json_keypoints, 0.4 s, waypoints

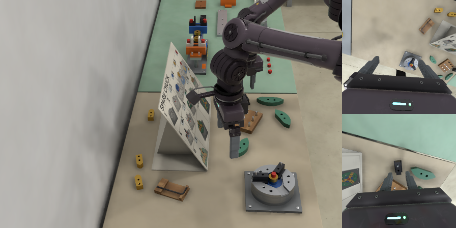R 265 -530 78, 0 0 -100, -100 -7 0, 36. L 506 79 367, 0 0 -100, 0 -100 0, 110. Base. Camera 757 979 1161, -10 -79 -61, -98 16 -5
{"right": {"points": [265.2, -530.2, 197.8, 292.9, -527.8, 77.7, 237.3, -532.0, 77.8]}, "left": {"points": [506.2, 79.2, 487.3, 506.0, 14.5, 367.1, 506.0, 144.5, 367.4]}, "base": [0.0, 0.0, 0.000]}

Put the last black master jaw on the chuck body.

{"right": {"points": [267.5, -535.2, 144.7, 295.4, -532.6, 24.7, 239.4, -537.6, 24.7]}, "left": {"points": [506.0, 79.6, 487.4, 505.8, 14.8, 367.3, 505.8, 144.8, 367.5]}, "base": [-0.1, 0.0, 0.000]}
